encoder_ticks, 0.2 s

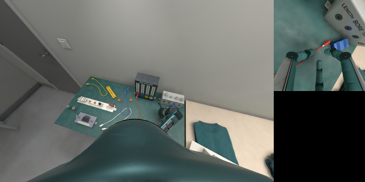R joints 53 7 93 34 -103 51, 366 -267 854, 28 -28 -92, -28 -94 20, 34, tips 0 -25 153, 22 13 153, -22 13 152. Torso joints 771. Base. Camera 99 -4 1653, 55 -4 -83, -7 -100 0
2654,2123,3108,2440,881,2629,34,0,-25,153,22,13,153,-22,13,152,771,0,0,2048

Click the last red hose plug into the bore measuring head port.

2637,2241,2930,2432,872,2668,34,0,-25,152,22,12,153,-22,12,152,771,0,0,2048
